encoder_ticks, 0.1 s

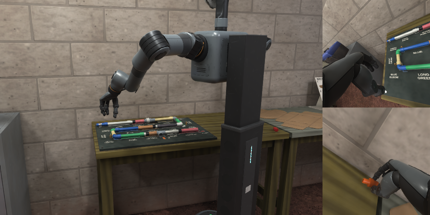R joints 23 99 -90 91 122 28 -2, 358 -671 70, 24 -6 -97, 88 -41 24, 5, tips 16 33 123, 25 63 125, 6 45 64, -14 42 57. L joints -60 82 18 128 31 -31 57, 385 456 185, 0 1 -100, -99 -14 0, 56, tips 16 -11 123, 27 -83 124, 6 -83 124, -13 -40 67. Torso joints 781. Base. Camera -834 1157 543, 74 -64 -23, -65 -76 0
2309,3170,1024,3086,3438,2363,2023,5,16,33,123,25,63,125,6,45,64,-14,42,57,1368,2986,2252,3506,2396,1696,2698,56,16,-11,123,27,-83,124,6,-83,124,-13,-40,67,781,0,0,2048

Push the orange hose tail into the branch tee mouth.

2280,3232,1016,3203,3389,2416,2016,0,18,43,120,24,51,122,6,45,64,-13,42,57,1370,2986,2251,3507,2395,1694,2699,56,16,-11,123,27,-83,124,6,-84,124,-13,-40,67,781,0,0,2048
